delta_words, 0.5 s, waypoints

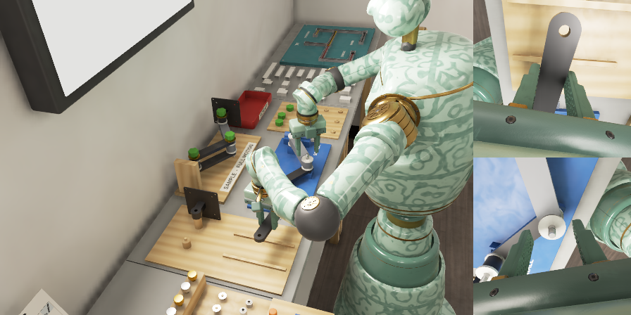R 163 911 1256, 1 100 0, 98 -1 18, 51. L 12 926 939, 2 100 -3, -86 3 50, 32. Base. Camera 1018, -5 59 81, 100 8 0

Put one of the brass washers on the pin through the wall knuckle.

R right 8 up 32 away 119 cw 25 L right 59 up 36 away 157 tipnear 2 cw 17 tipright 3 close 10 B500500500
